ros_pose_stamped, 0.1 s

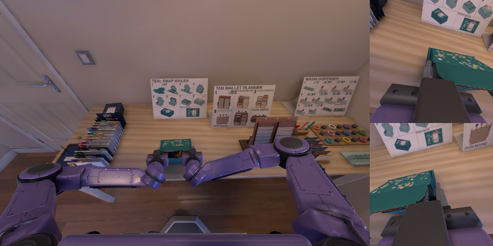R 475 -31 114, 84 4 -55, 3 -100 -3, 24. L 467 131 113, 84 5 -54, 8 -100 2, 2. Base. Head 0 48. Camera 129 0 712, 67 0 -74, 0 -100 0
right_pose: {position: {x: 0.4751, y: -0.0306, z: 0.1139}, orientation: {x: -0.879, y: -0.007, z: -0.476, w: 0.019}}
right_gripper: {position: 0.0239}
left_pose: {position: {x: 0.4675, y: 0.1315, z: 0.1133}, orientation: {x: -0.878, y: -0.041, z: -0.477, w: 0.009}}
left_gripper: {position: 0.0019}
base: {forward: 0.0000, left: 0.0000, turn_left: 0.000}
head: {pan: 0.000, tilt: 0.836}

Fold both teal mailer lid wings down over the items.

right_pose: {position: {x: 0.4592, y: -0.0466, z: 0.1338}, orientation: {x: -0.880, y: -0.007, z: -0.475, w: 0.019}}
left_pose: {position: {x: 0.4670, y: 0.1313, z: 0.1129}, orientation: {x: -0.878, y: -0.040, z: -0.476, w: 0.008}}
left_gripper: {position: 0.0000}
head: {pan: -0.001, tilt: 0.835}
